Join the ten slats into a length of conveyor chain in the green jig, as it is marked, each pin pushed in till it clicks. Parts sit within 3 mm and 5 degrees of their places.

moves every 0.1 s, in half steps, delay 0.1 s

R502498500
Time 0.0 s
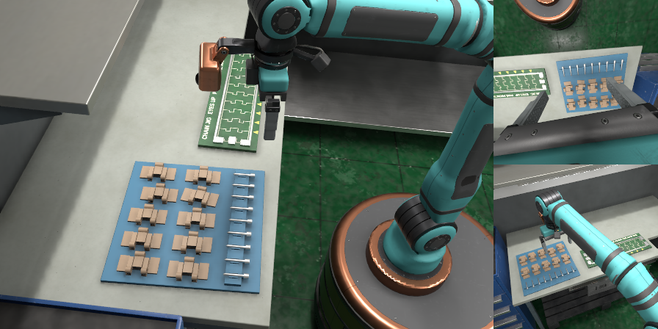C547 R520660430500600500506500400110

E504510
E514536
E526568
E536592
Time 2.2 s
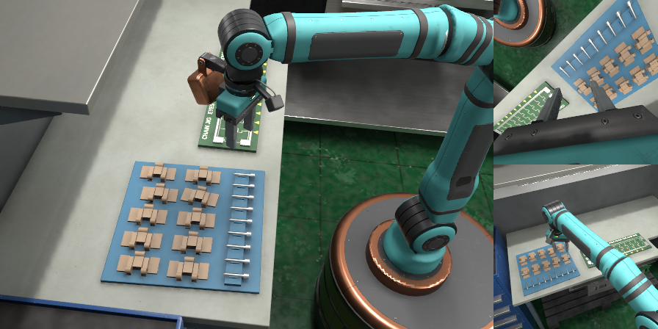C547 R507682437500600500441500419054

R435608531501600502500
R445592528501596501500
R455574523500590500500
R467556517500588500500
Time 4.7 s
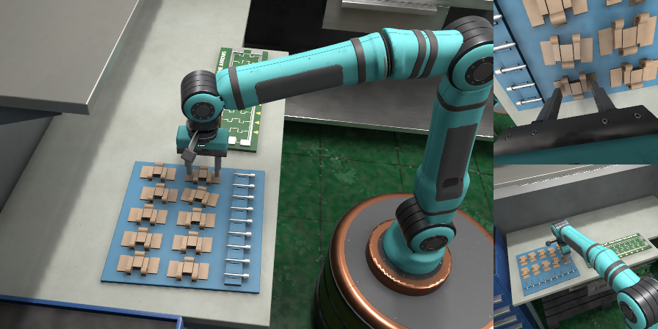C547 R488720446500600500400500505054

hold
hold
R500498500500500500460
R500498500500500500460
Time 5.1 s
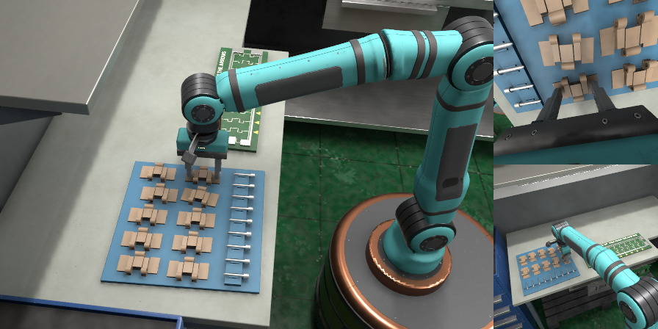C547 R488722446500600501400500505054

R502498500500500500460
R502498500500500500490
R502498502500500500490
R502498502500500500490
hold
R502498500
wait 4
R502482500
R502464502
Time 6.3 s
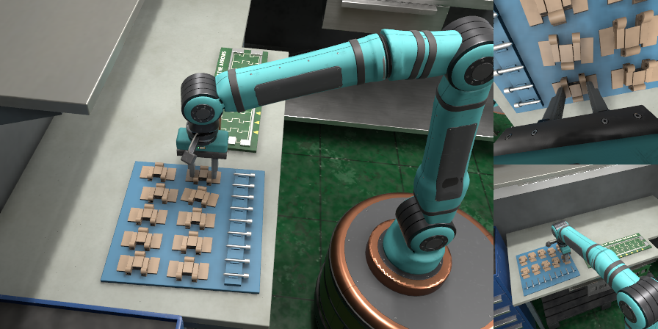C547 R488722446500600500400500505040

R509448516
R518444533
R531454567500502498500
R546468596500504496500
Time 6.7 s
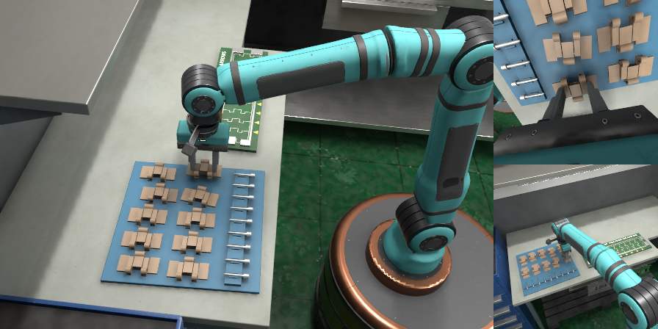C547 R488716447500600501400500505040

R556480620500506494500
R561488629500506494500
R562496630500504492500
R559502624500504494500
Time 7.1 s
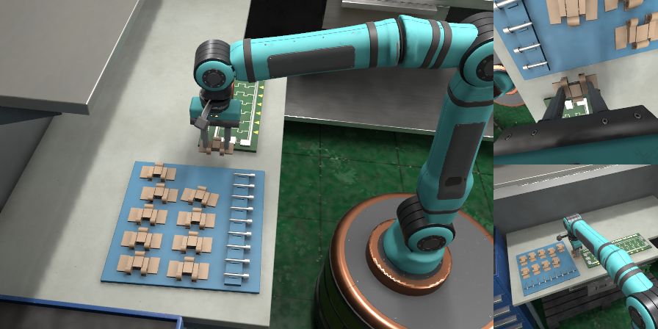C547 R496712463502600500400502507040

R548510601
R536516571502502498500
R521514540
R512508519
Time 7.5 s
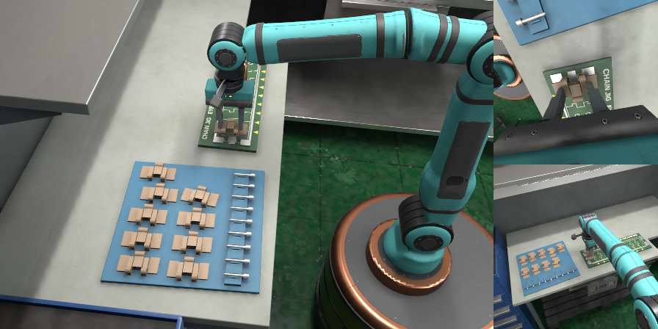C547 R503713480505600499400505509040

hold
hold
hold
R502506498
R502512498
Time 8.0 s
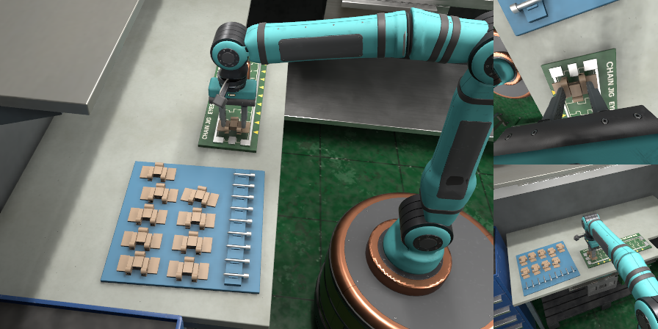C547 R505714483505600500401505509040

R502518496
R502520498
R502518498
R502516500500500502500
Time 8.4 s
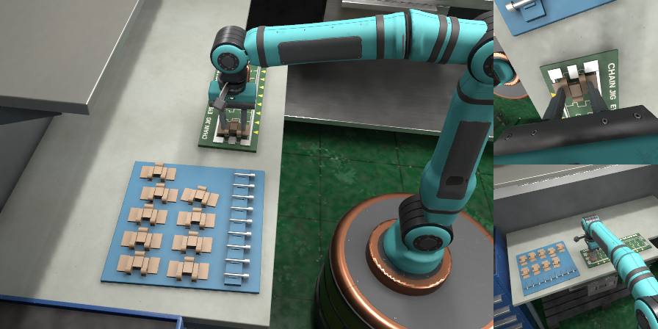C547 R505717482505600500401505509040

R500512500500500504500
R500510500501500506500
R500508498501500508500
R502506498501500508500
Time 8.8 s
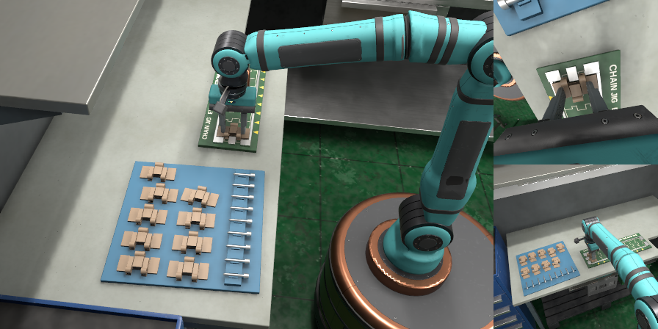C547 R504719483504600500400504509040

R502504498
hold
R502500500
hold
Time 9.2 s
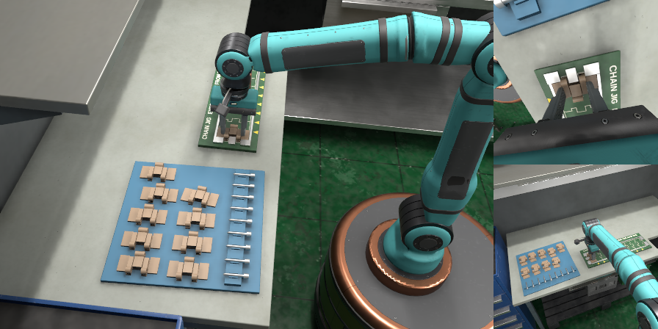C547 R504720482500600500400500509040

R502500500500500500500
hold
R502500500500500500514
hold
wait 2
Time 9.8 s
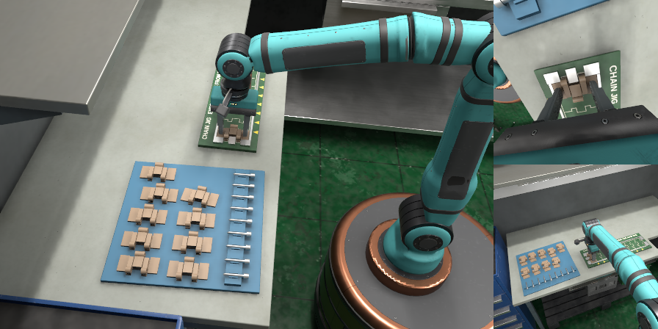C547 R504721482500600500400500509054

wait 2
R502482500
R500466496
R482456483
R461456465
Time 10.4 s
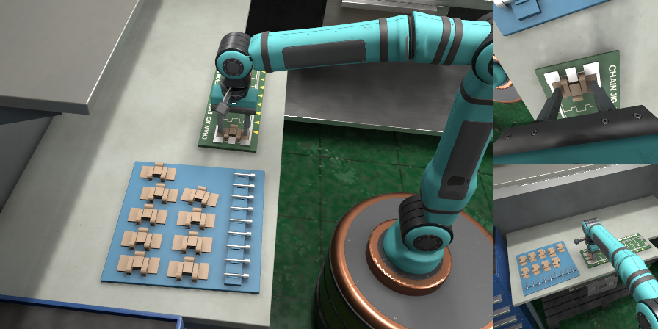C547 R504719482500600500400500509054

R431466442500498500500
R407480424
R392490411500496500500
R386494407
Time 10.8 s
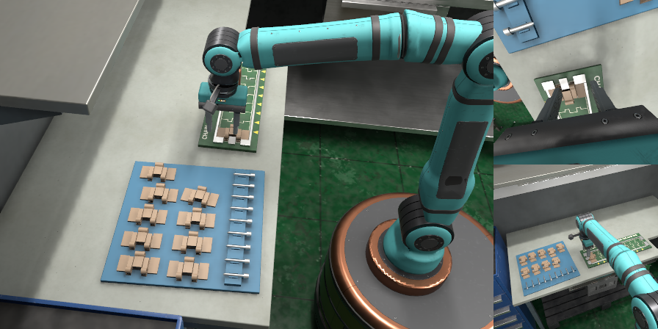C547 R496713475500600501400500508054

R386496405500496500500
R387498404
R387500406498496500500
R392504413
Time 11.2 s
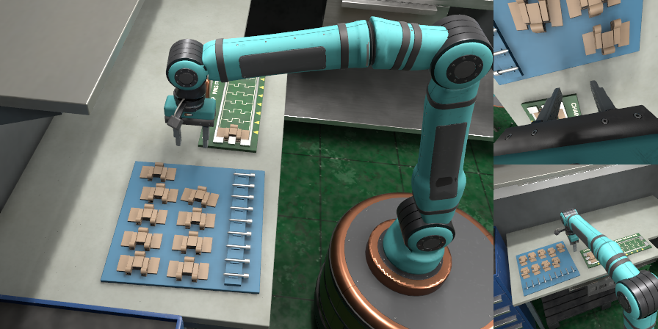C547 R478713461501600501400501506054

R414512429
R439518449
R466514470
hold
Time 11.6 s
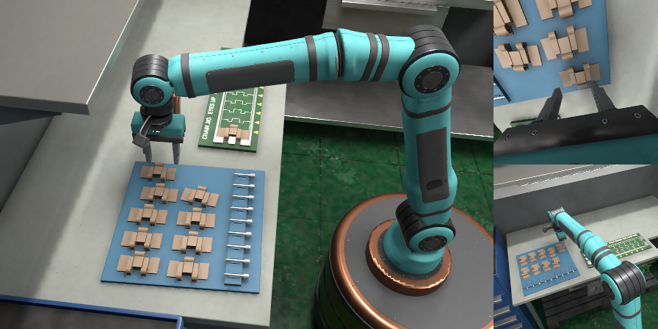C547 R463715449501600501400501505054

hold
hold
hold
R502510500
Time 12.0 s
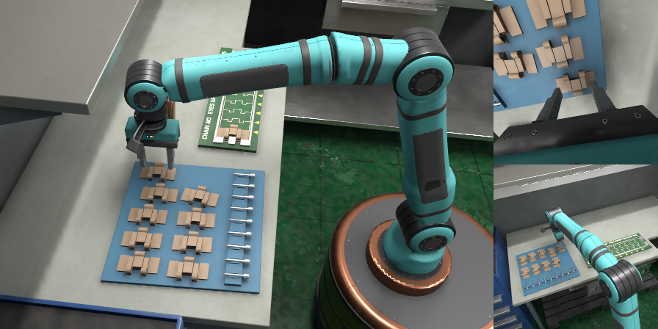C547 R461716447500600500400500505054

R502522500500500502500
R502532500
R502532500
R502522500
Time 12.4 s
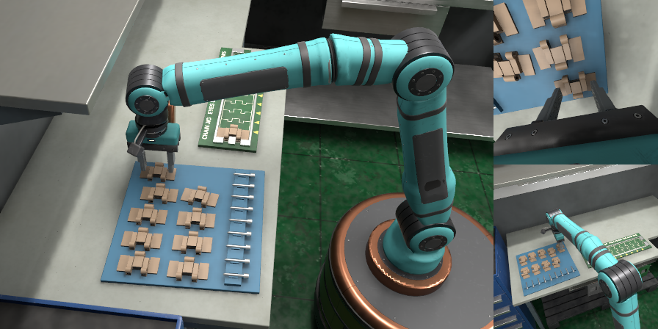C547 R461720447500600500400500505054

hold
hold
hold
R502498502500500500460
R502498502500500500460
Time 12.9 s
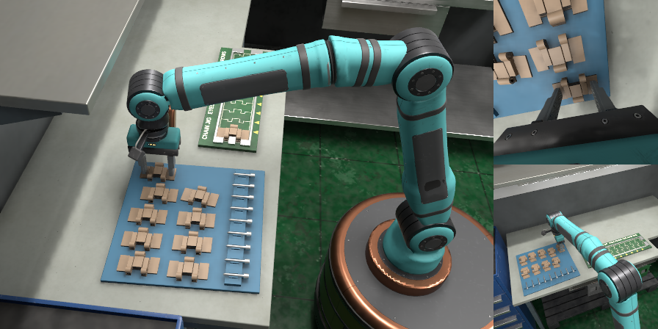C547 R461722447500600500400500505054

R502498502500500500460
R502498500500500500490
R502498500500500500490
R502498500500500500490
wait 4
R500482500
R502466502
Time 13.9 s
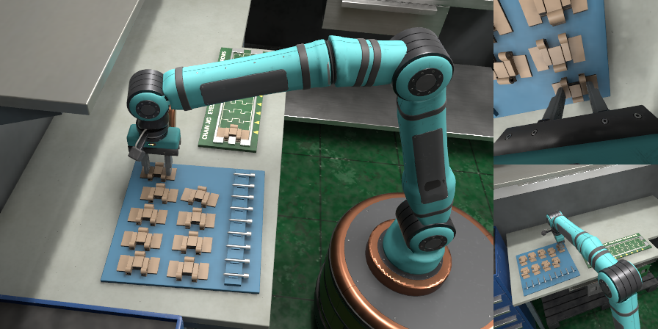C547 R461722447500600500400500505040

R513450511
R525444525
R551452549500500496500
R574466574500502492500
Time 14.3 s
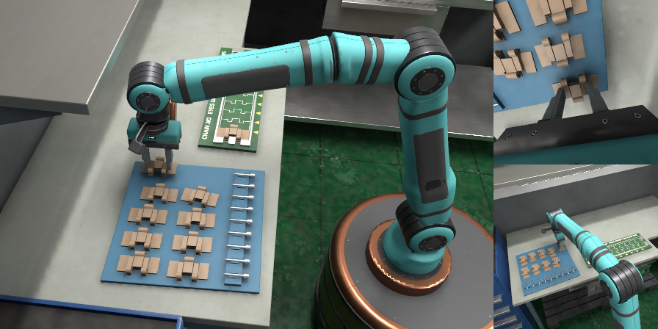C547 R462716448500600500400500505040

R593482593499502488500
R602490603499502486500
R604494604499502486500
R604496604499502488500
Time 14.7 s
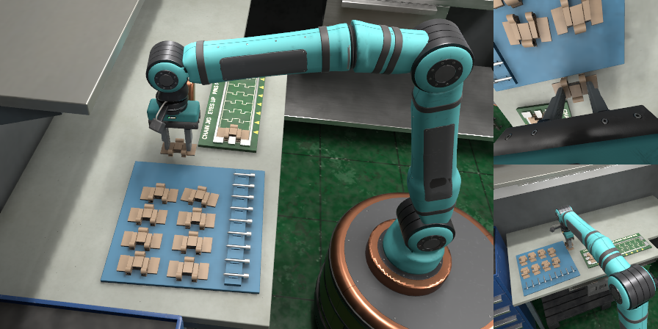C547 R474712461505600499400505506040

R605498606499504488500
R605498605501504486500
R603500603501504486500
R596504597501502486500
